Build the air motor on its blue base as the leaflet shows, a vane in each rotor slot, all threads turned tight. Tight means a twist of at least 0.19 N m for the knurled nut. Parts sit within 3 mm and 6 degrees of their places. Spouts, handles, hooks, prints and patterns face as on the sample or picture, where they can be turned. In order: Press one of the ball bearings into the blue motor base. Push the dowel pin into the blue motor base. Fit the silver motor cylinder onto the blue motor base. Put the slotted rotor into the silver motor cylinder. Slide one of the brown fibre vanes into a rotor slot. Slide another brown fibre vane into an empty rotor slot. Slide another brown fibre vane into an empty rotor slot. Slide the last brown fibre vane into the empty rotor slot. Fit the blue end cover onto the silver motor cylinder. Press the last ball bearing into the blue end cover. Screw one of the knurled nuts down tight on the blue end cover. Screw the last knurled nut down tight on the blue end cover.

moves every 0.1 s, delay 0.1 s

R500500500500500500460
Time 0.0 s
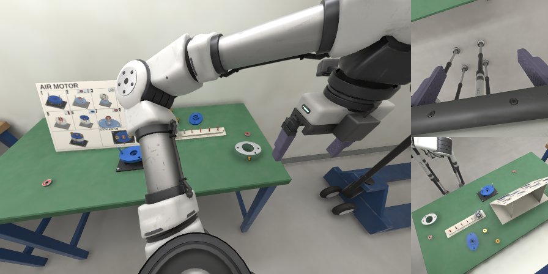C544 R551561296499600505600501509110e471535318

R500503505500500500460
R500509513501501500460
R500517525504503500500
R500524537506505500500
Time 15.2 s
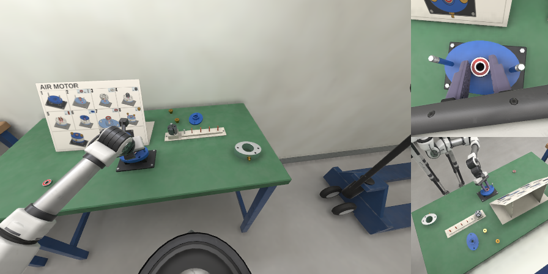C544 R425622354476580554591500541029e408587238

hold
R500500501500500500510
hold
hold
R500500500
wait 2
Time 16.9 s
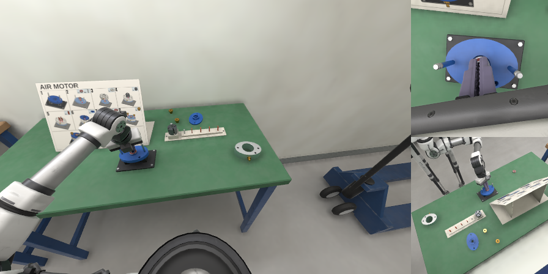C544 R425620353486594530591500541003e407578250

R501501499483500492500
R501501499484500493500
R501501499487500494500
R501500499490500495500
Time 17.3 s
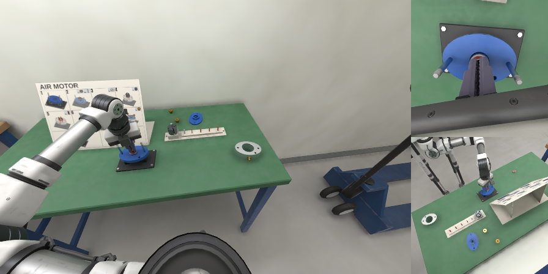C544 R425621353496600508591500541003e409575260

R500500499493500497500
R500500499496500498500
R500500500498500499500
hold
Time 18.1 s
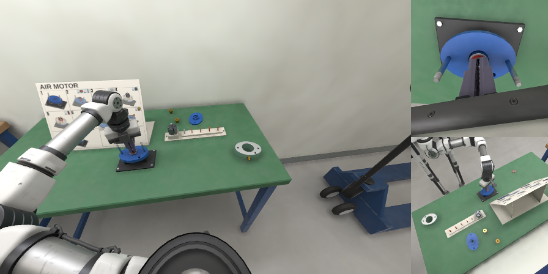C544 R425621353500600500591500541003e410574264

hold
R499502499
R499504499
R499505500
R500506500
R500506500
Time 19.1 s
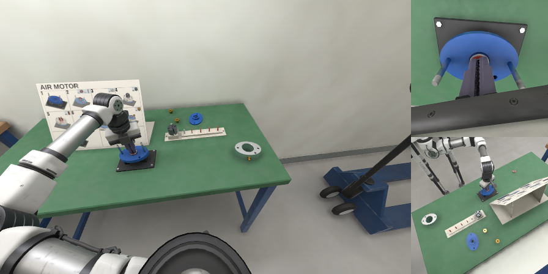C544 R425624353500600500591500541003e409575264

R500511500
R500513500
R500516500
R500518500
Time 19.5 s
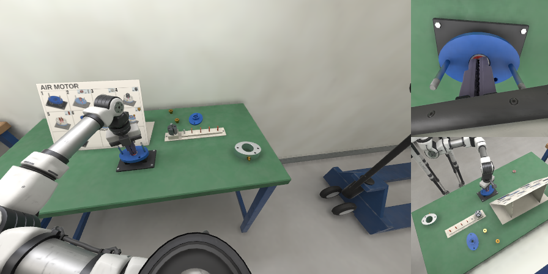C544 R424624353500600500591500541003e409576265

R500521500
R500523500
R499502501
hold
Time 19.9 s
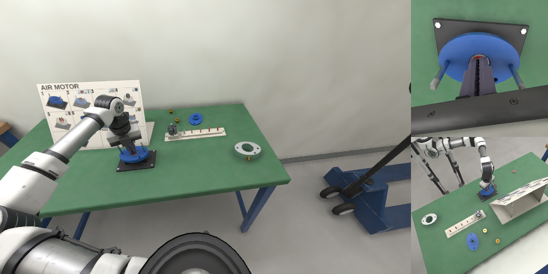C543 R424624353500600500591500541003e409576265

R500502501
hold
hold
hold
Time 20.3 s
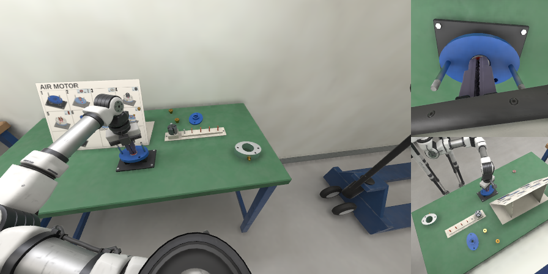C544 R424624353500600500591500541003e409575264

R501496503501501500520
R503490509504502501500
R514487523509504503500
R527489533512505505500
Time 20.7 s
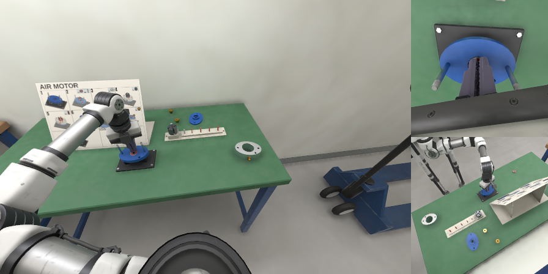C544 R427621357498600506592499538004e410574266

R540491534513506506500
R546491530513506505500
R549493528512506504500
R549497528511506503500e508504524
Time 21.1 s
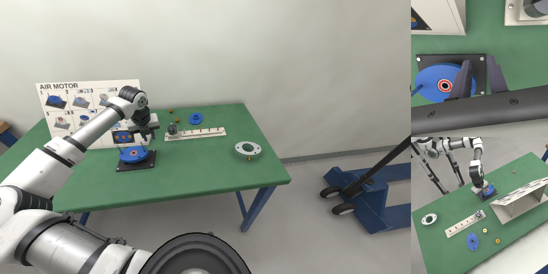C544 R445617370492597525595500530023e413572274

R550501527512506503500
R550502526512506503500
R547503526512506503500
R541504526512506503500
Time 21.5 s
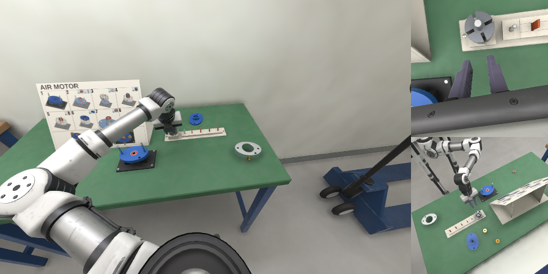C544 R466618381491590542598500522023e417575285

R530508524510505502500
R519511519508505501500
R510511512506503501500
R504508506504502501500
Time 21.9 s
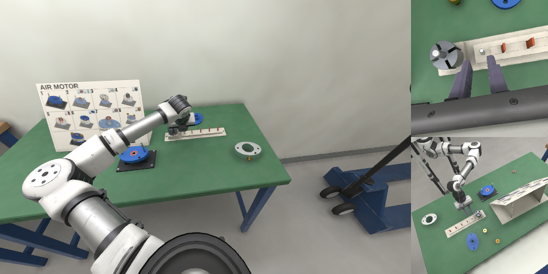C544 R476622389492584553599500515023e420578291

R501504503
R500502502501501500500
R500501501501500500500
hold
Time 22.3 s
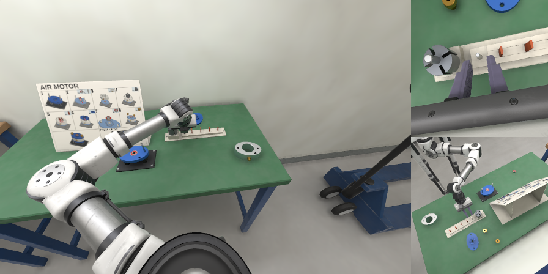C544 R476623390492583555599500514023e420579291

hold
R499505503
R498511507
R498513508501500500500
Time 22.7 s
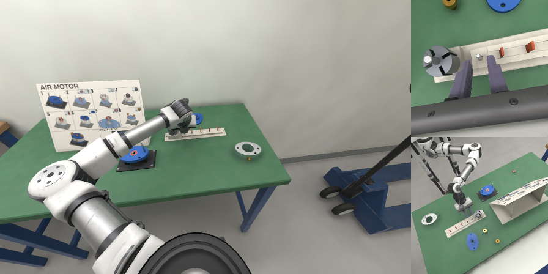C544 R476625392492583555599500515023e420580291

R498511507
R499507506
R499505504
R500503502
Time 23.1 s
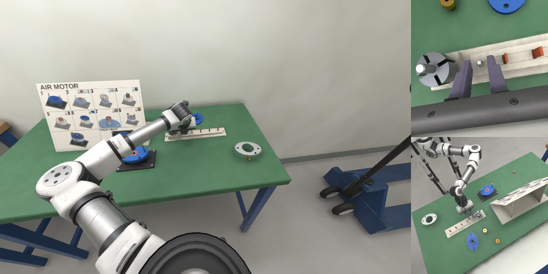C544 R475629394492583556599500515023e421582292

R500502501
hold
hold
hold
R500500500500500500477
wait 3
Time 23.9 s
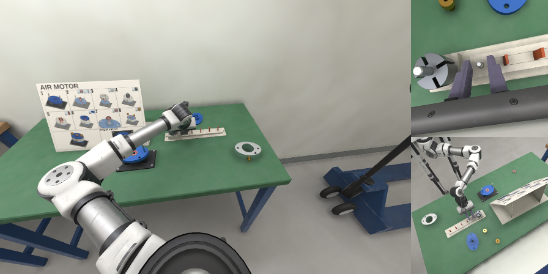C544 R475629395492583556599500514023e421583293

hold
hold
hold
hold
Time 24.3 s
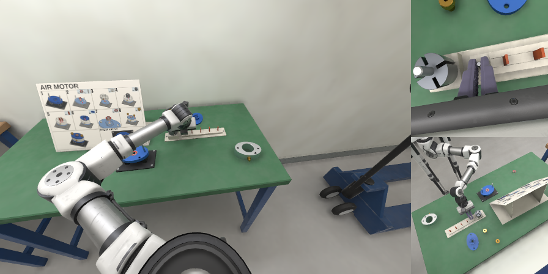C544 R475629395492583556599500515006e421583293

R500496499
R500489499
R500483492500498500500
R499480479500495500500
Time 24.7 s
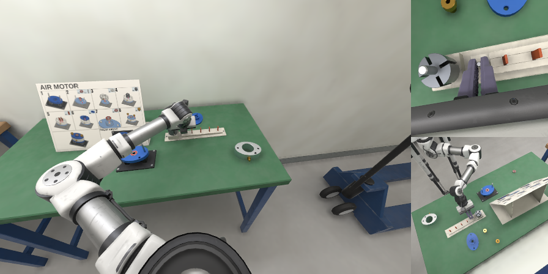C544 R475625393491583556599500515006e421581292

R492480467500492500500
R482484460500491500500
R476485456500491500500
R474486454499491500500
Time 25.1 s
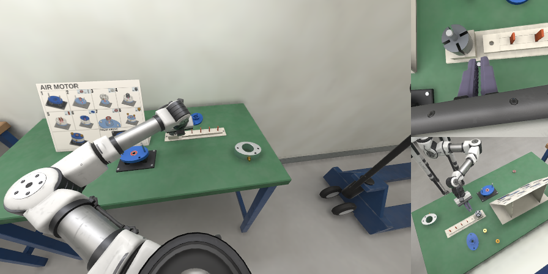C544 R469618377485582555596500527006e415576280

R472487455499491500500
R468490457499491500500
R464492459499491500500
R461494461500491500500
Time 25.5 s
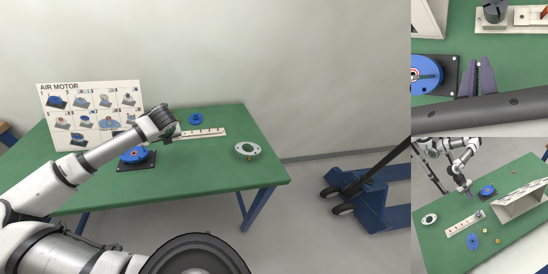C544 R455613359478583552592500539006e409574261

R460495466500492500500
R459497472500492500500
R463500481500493500500
R470504490500495500500
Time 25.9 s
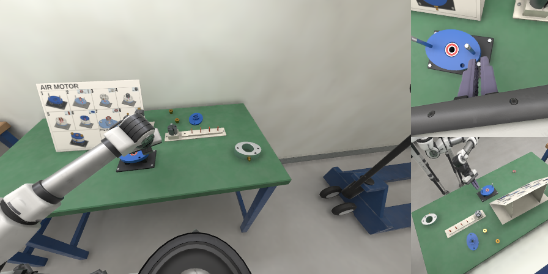C544 R439612348472582550587500550006e407576243

R479507496499496500500
R487507499500497500500
R494505500
R498503500
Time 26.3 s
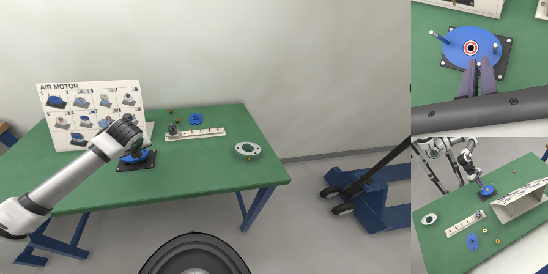C544 R433614347470582548585499553006e407578239

R500502500
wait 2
R500500500
hold
R500501500
R500503500
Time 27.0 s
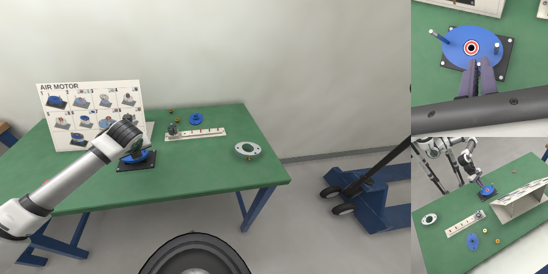C544 R433615347470582548585500553006e407578239

R500505500500499500500
R500505500
R500506500
R500506500
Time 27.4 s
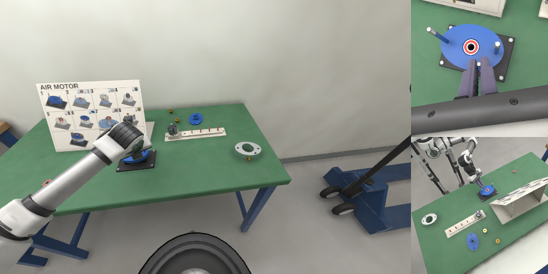C544 R433617347470582548584500554006e407579239

R500506500
R500507500
R500500500
hold
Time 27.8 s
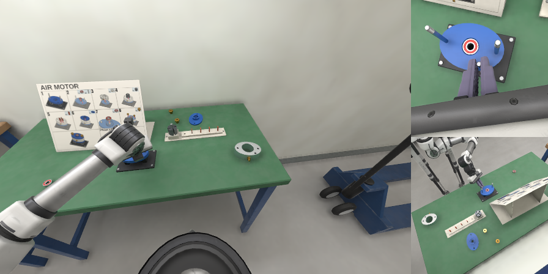C544 R432618347469582549584499554006e407580239

hold
hold
hold
hold
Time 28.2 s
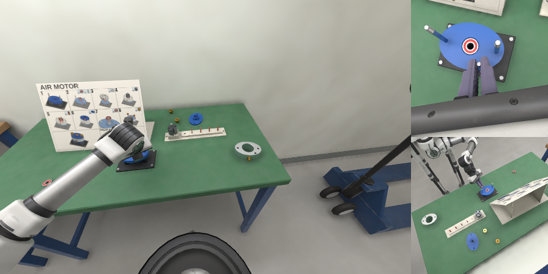C544 R433618347470582548584500554006e407579239

R500501500
R500503500
R500506500
R500508501
R500511501
R500513501498501499500
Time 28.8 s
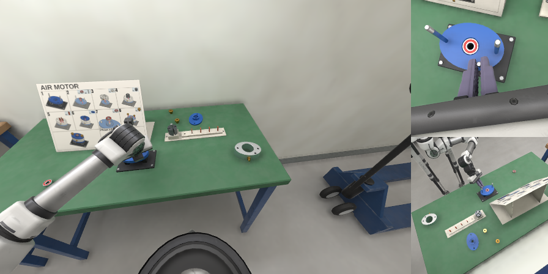C544 R432618347469581549584500554006e407580240

R500514500
R500500501500500500500
R500499500499499499500
hold
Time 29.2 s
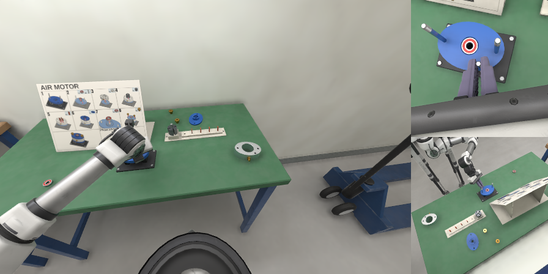C544 R433619347469582549585500553006e407580239

hold
hold
hold
R500499500500501500514
hold
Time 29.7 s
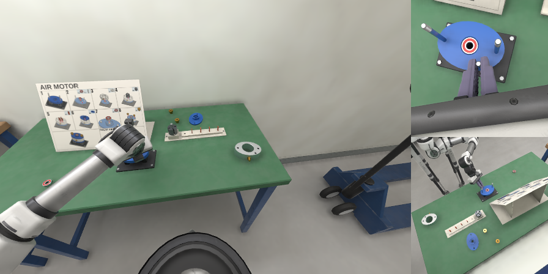C544 R433619347470582548584500554006e407580239

R500499500500500500500
hold
hold
hold
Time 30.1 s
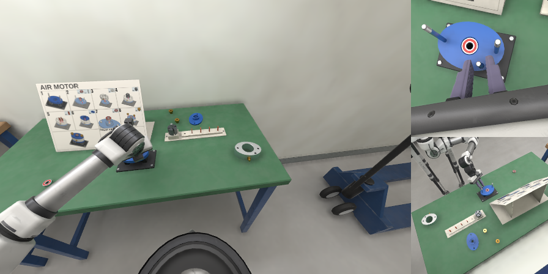C544 R433619347470582548585500553020e407580239

R500493500
R500487500500500500480
R500484500499500499500
R500486500497500498500
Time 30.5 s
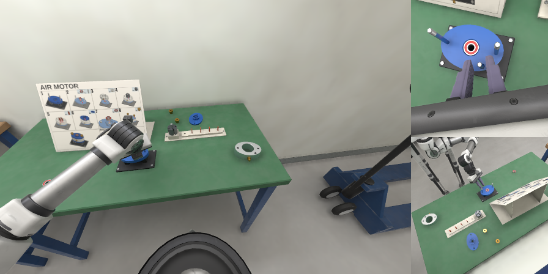C544 R433614347470583548585499553020e407578240

R500492500493500496500
R500499500489500493500
R500502500486500491500
R500502500485500490500
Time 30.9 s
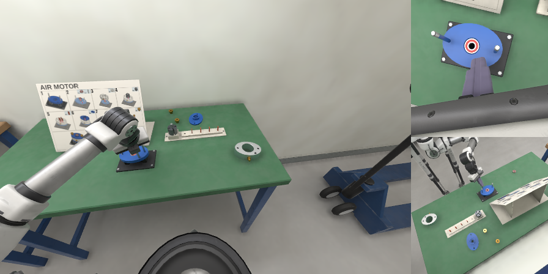C544 R432613347478591535585500553000e407574245

R501502500485500490500
R501502500485500491500
R501501499486500491500
R501501499487500492500
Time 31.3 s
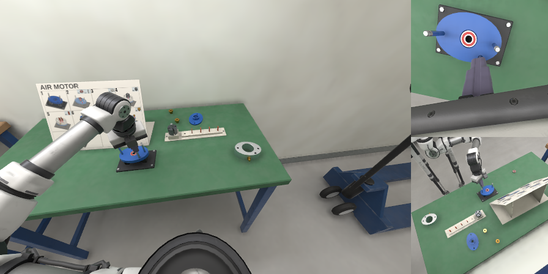C544 R433613346491599514585500553000e408571254

R500501499489500493500
R500501500492500495500
R500500500495500497500e502494508
R500500500497500498500
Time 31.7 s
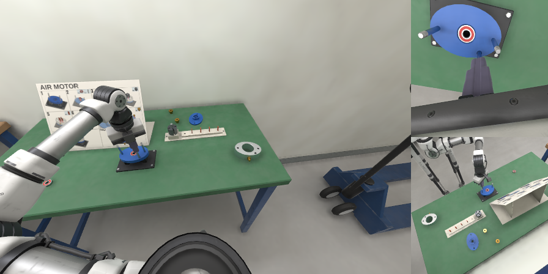C544 R433614346499600501585500553000e409570260

R500499500498500499500e502488502
R500500500e502488501
Re501492499
hold
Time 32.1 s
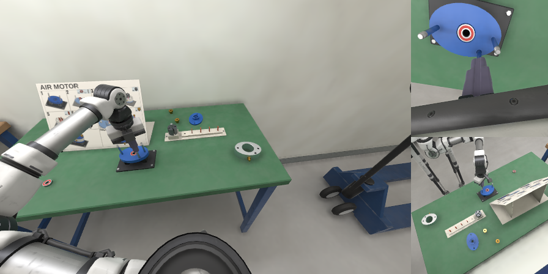C544 R433614346500600499585501553000e410566260

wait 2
R500501500
R500502500
R500504500
R500505500
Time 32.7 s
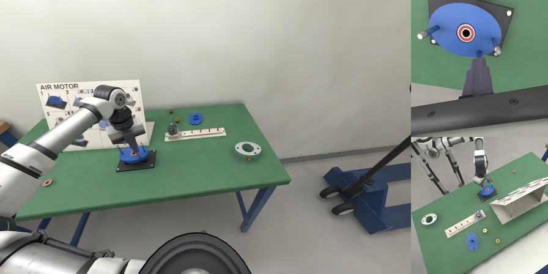C544 R433614346500600499585501553000e410566260

R500506500
R500506500
R500506500
R500508500
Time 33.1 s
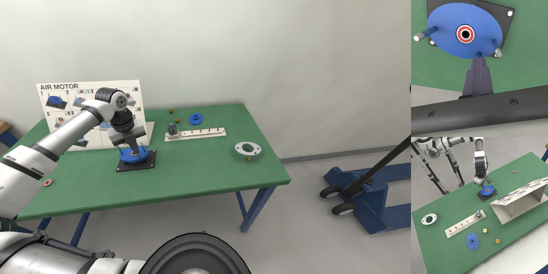C544 R433616346500600499585501553000e409567260

R500511500
R500513500
R500515500
R500517500499500499500
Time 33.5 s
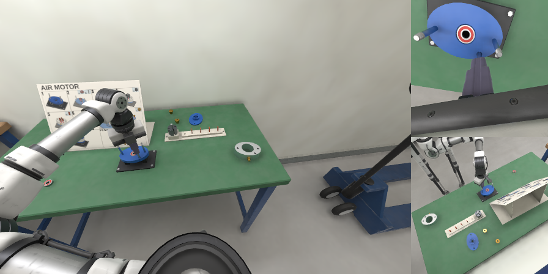C544 R432617347499600500585501553000e409568260

R500519500
R500521500
R501523500
R501524501
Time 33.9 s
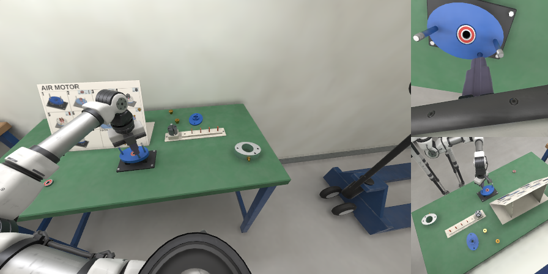C544 R432618347499600500585500553000e409568260

R501524501
R500502501499500499500
hold
hold
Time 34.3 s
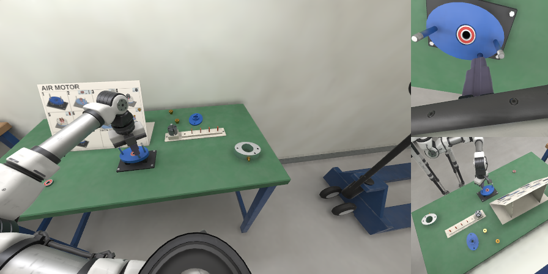C544 R432617346500600499585501553000e409567259

hold
hold
hold
R508497501500499500540
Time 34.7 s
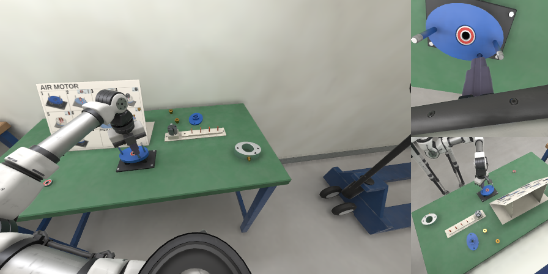C544 R432617346500600500585500553000e409568260

R518492502500498500540
R534491504500494500540
R547494506500489500540
R555497508500487500540
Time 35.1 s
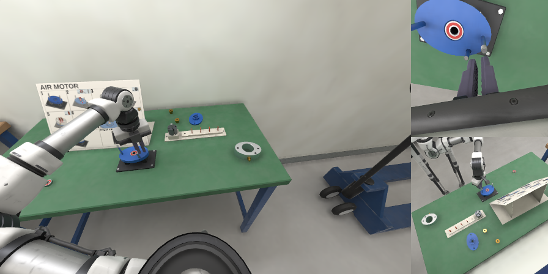C544 R443615347500600500581500559022e411565265

R557499508500487499540
R558501508500486499540
R557502507500486500540e514495535
R557502507500486500532
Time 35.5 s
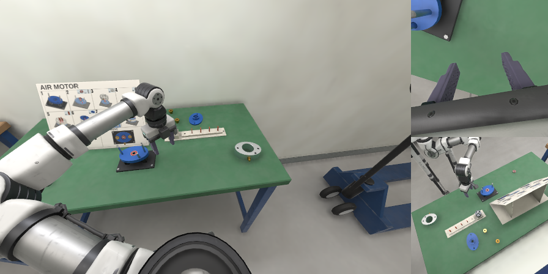C544 R466615350500600499567500574079e416561278

R557502508500486499500
R557502508500486499500
R557503508500486500500
R557504508500486500500
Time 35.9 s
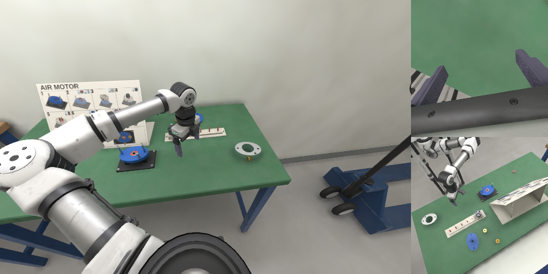C544 R490616353500600499551501586104e426558294

R557504507500487499500
R557504507500487499500e533499536
R557504508500486500500
R557505508500486500500
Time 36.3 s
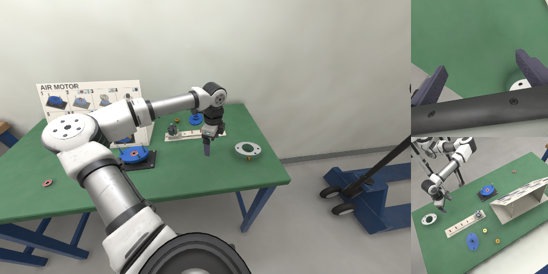C544 R515617356500600499533501594104e440556310

R556506507500486500500
R554506507501487499500
R551507507501488499500
R542507506500491500500
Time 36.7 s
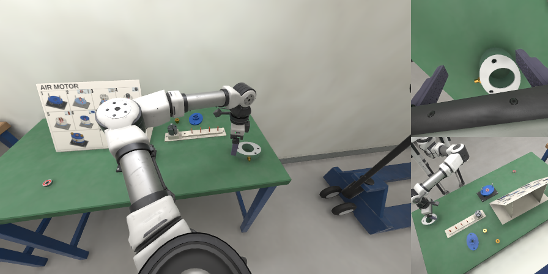C544 R538620359500600499514501599104e458555322

R532507504500495500500
R521506503
R513504502
R507502501
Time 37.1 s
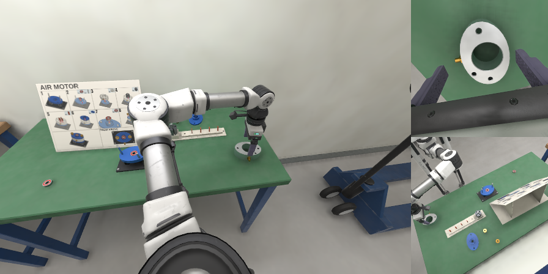C544 R550623360500600499507501600104e467556326

R503501500
hold
R500500500
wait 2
R499506503500499500500e500507502
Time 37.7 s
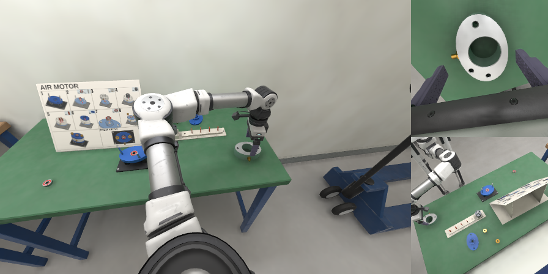C544 R551623360500600499507501600104e468556326

R498513505500498500500
R498518505
R499518502
R500513500
